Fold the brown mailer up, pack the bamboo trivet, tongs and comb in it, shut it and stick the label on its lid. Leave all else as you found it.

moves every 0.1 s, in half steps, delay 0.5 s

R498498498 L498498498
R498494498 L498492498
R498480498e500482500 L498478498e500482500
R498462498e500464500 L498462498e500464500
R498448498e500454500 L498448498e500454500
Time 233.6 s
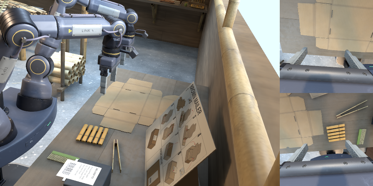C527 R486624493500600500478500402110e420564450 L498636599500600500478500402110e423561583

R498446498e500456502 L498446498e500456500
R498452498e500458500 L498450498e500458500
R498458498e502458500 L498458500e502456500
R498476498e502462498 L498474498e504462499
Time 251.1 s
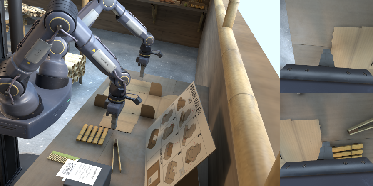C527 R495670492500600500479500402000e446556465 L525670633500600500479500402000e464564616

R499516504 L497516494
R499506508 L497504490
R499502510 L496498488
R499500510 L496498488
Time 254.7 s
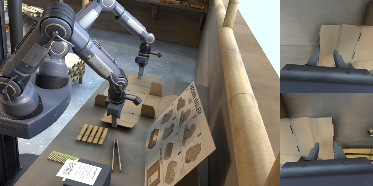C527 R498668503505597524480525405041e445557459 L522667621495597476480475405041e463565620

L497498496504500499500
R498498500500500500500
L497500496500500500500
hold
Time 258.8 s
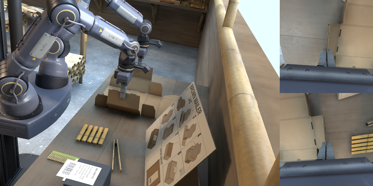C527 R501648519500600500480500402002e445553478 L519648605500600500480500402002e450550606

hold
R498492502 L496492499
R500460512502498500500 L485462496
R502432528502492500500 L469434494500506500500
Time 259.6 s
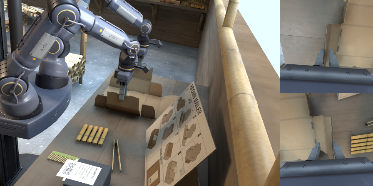C527 R501647520500600500480500402036e445553478 L518647605500600500479500402014e450550606

R509506577500430500500 L416512490500568500500
R509508576500430500500 L418510492500566500500
R506518572500430500500 L416510492500568502500
R507530566502430500500 L418514492500568502500
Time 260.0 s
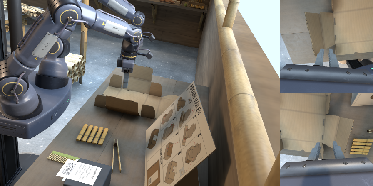C527 R502638529500600500501500400036e445553481 L509638604500600500460500408014e438546608

R505548550502430498500 L424526491500568502500
R503562534502430498500 L432540492500568500500
R503572520500430500500e537544507 L455556494500566500500
R502576512500434500500e537546505 L479570495500564500500
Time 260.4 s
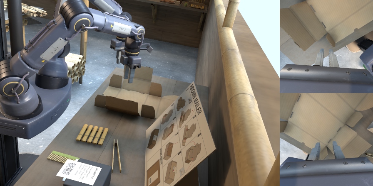C527 R505639545499600500550500413036e453559490 L492641602501600500422501437014e424543611

R504590512500456500500e534550509 L497586494500550502500
R500594512502480500500e527546518 L502588498500534500500
R499560508e516528514 L502554498
R498520500e505508505 L498518498500504498500
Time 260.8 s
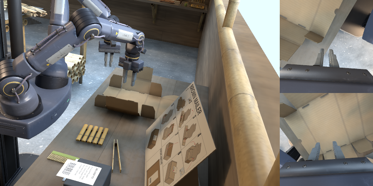C527 R506650557500600500589500454036e460567497 L475648601501600500401501488014e413543612

R496500499500500498500e500502500
hold
hold
R500496498
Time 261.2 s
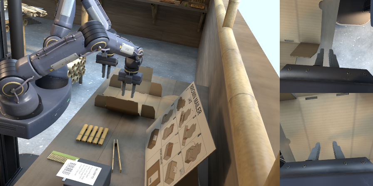C527 R507669560499600500598501480036e468578499 L475666600500600500402500520014e427544611

hold
R498504498 L500498498500500500486
R498518498
R497524496 L498498498
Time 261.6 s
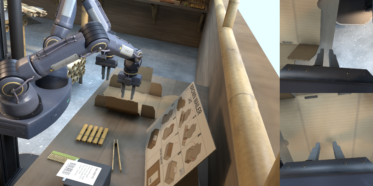C527 R507670560500600500598500480036e468579500 L474666600500600500402500521014e429545611

R499520496
R498514498
R498512500
R498512498 L506500497
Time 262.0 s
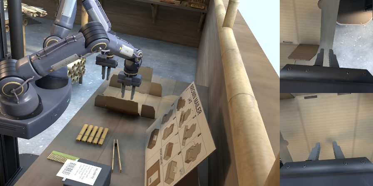C527 R507670560500600500598500480036e468579500 L475666600500600499402500521013e429545611

R498516498 L519506493
R498518498 L527502492
L521488493
L516472496
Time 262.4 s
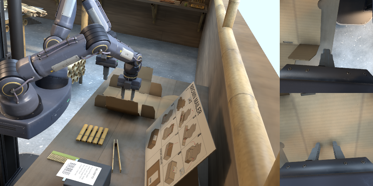C527 R507674560500600500598500480036e469581500 L474666600500600499402500521000e429544611

L518464495
L527462492
L537462491
L545464489
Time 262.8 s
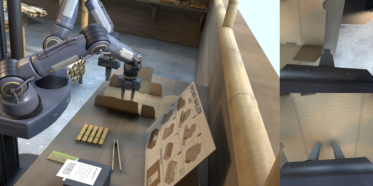C527 R507674560500600500598500480036e469581500 L478667599500600500402500521000e433545611

L551470489
L555480486
L557490486
L557498486
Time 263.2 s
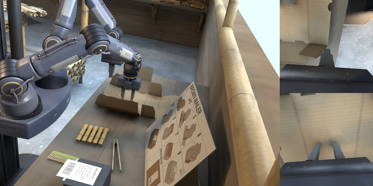C527 R507674560500600500598500479036e469581501 L482660598500600500402500521000e430545611

L555508486
L551514487
L543520490
L529520494
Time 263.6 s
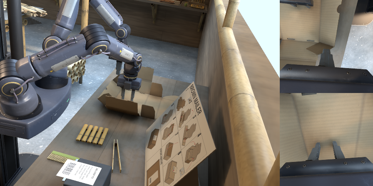C527 R507674560500600500598500479036e469581501 L492654596500600500402500520000e434545610

L512516496
L508490499
L520452501
L552440497
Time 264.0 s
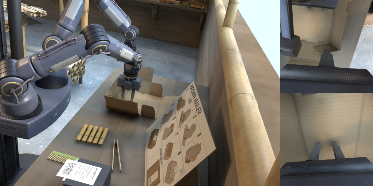C527 R507674560500600500598500479036e469581501 L503655593500600500402500521000e442548608

L581462486
L600492478
L610504476
L606506477
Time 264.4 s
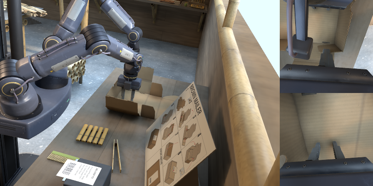C527 R507674560500600500598500479036e469581501 L507654593500600500402500521000e446549607

L608506476
L608506476
L606510477
L590530481
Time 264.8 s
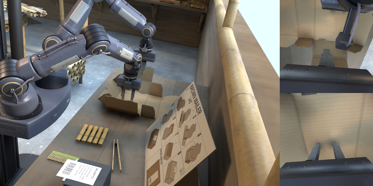C527 R507674560500600500598500479036e469581501 L525648590500600499402500521000e454553605

L561562487
L531566493
L512536498
hold
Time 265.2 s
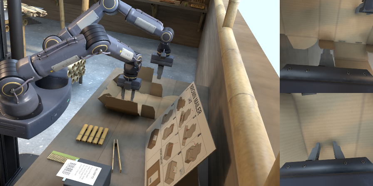C527 R507674560500600500598500479036e469581501 L548649585500600499402500521000e472565599

hold
hold
L486524502
L474546504
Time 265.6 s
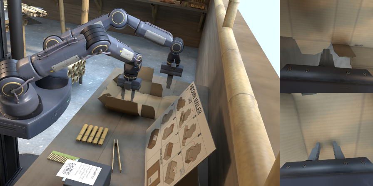C527 R507674560500600500598500479036e469581501 L559660583500600499402500521000e484580594

L471540506
L476512503
L482490503499502496500
L482478501499502492500
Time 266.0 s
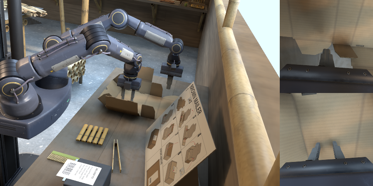C527 R507674560500600500598500479036e469581501 L560661583500600499402501521000e485580594

L476468501498500486500
L470462502496500484500
L460458506495500482500
L454460507495500480500
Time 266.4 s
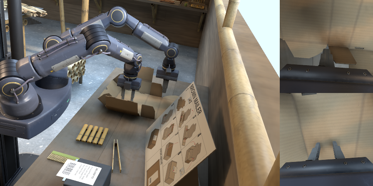C527 R507674560500600500598500479036e469581501 L555667584501600499402501521000e483578596

L447464508495500479500
L443472508495500479500
L441482511495500479500
L441492511495500479500
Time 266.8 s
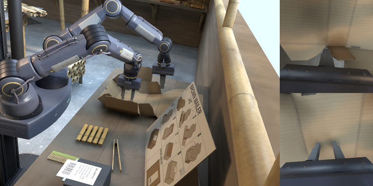C527 R507674560500600500598500480036e469581501 L551660584512599497403513521000e476569599

L441500511495500479500
L443506510495500480500
L449514509497500482500
L458518506498500484500
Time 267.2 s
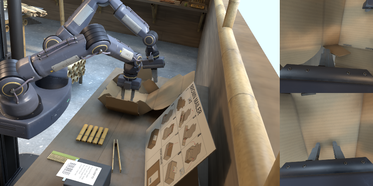C527 R507674560500600500598500480036e469581501 L541654586529596494407530520000e461557604

L474520502499500490500
R497512496 L486520500
R493474495 L495514497
R489430492
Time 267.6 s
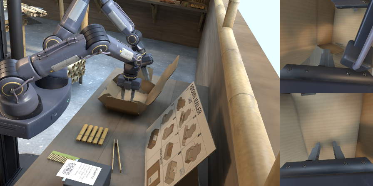C527 R507674560500600500598500480036e469581501 L530654588544589490413545519000e448550608

R486396490 L502508498
R480392485
R465410469
R450436447
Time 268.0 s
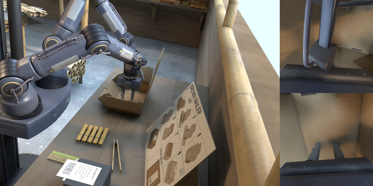C527 R507674560500600500598500480036e469581501 L525657589550586490416551518000e445548608

R437466430
R430488421
R434514423
R444528431e474478445
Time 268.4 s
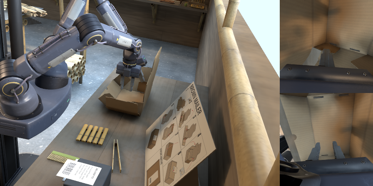C527 R504654557500600500598500480036e464571496 L525657589549586490416550519000e445549608

R466522458
hold
hold
hold
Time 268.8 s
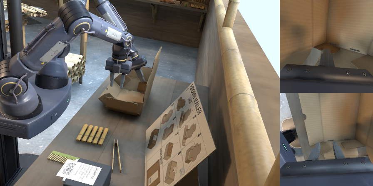C527 R492648545500600500598500480036e454560483 L525657589549586490416550519000e445549608

hold
R500508498
R504512497
R518510495
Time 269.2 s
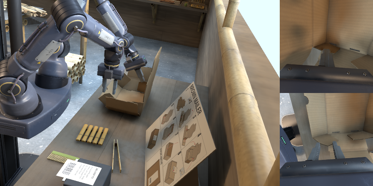C527 R485652535500600500598500480036e450557476 L525657589549586490416550518000e446548607

R533504493
R543502490
R547508489
R549512489
R549516489500502498500
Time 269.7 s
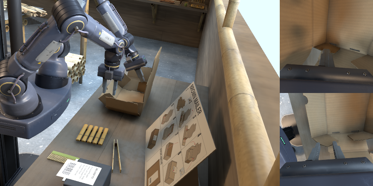C527 R485654535500600500598500480036e451557476 L525657589549586490416550519000e446548607

R545520489499502496500
R537524491499500494500
R520526495499500494500
R506524497
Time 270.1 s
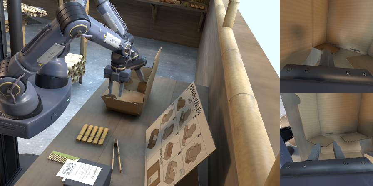C527 R493654534499600500598501480036e454560476 L525657589549586490416550519000e446548607

R496520499
hold
hold
L486462502498498502540
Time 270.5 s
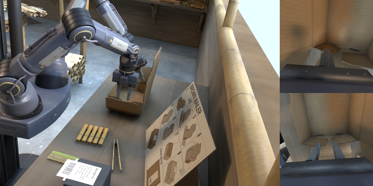C527 R503657532501600500598499479036e459564477 L525657589549586490416550519000e446548607

L471422506497494505540
L468410517486478516540
R492516499 L477428525474460530540
L490450542467452537540
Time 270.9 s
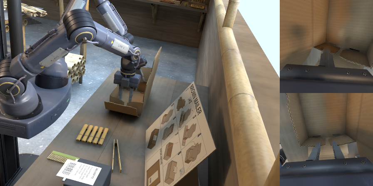C527 R504658532502600500598498479035e459565477 L525657589549586490416550519000e446548607

L496466555465450537540
L501480564465450537500
L506488570465450537500
L510498571467450539500
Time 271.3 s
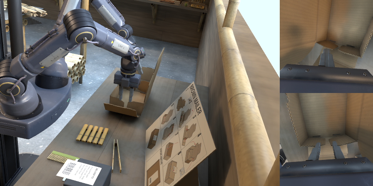C527 R505658532503600500598497479035e459564477 L522648590547587490414549514000e434545610

L514506569467450539500
L518516566467448537500
L521528562467448537500
L524540551467450537500
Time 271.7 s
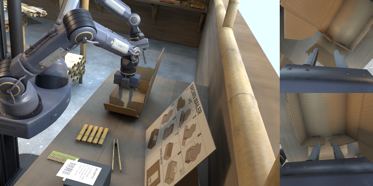C527 R504658532503600500598497479035e459564477 L520638601527594480407520469050e435546613

L524548541467452537500e577576529
L522556527469450535500
L520564511471452535500
L515576492476462528500
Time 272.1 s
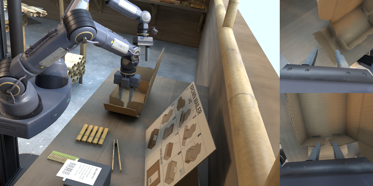C527 R504658532503600500598497479035e459564477 L523639616511592463425483436050e448553617

L508578473482476517500
L496548446487488510500
L486508431488496504500
L483484424486500502500
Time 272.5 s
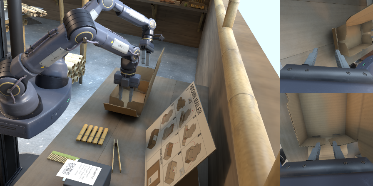C527 R504658532503600500598497479035e459564477 L528647625503584446455454424050e463568623

L484480432486500502500
L487480437486500502500
L488482443486500502500
L486484445490500503500
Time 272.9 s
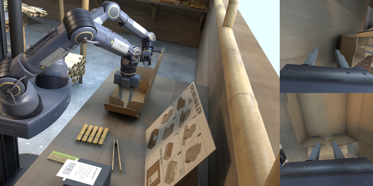C527 R504658532503600500598497479035e459564477 L530663621503574433484434426050e470578627

L486488447494500501500
L489490451501498496500
L489494455509494491500
L490496457520492487500
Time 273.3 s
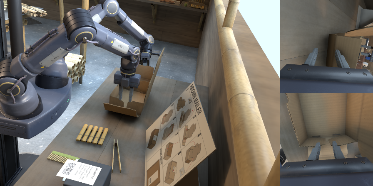C527 R504658532503600500598497479035e459564477 L527660606502568426486427433050e468574625

L491500463528492486500
R494516499 L491506467534492483500
L492512473538494482500
L493516481542494482500
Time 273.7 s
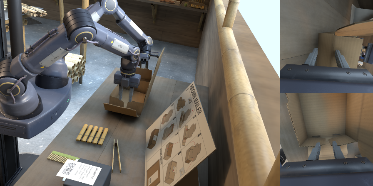C527 R504658532503600500598497479035e459564477 L525658596503564423486424436050e466570623

L494520489544494482500
L497522492544496480500
L497524496541496478500
L498526500539496478500
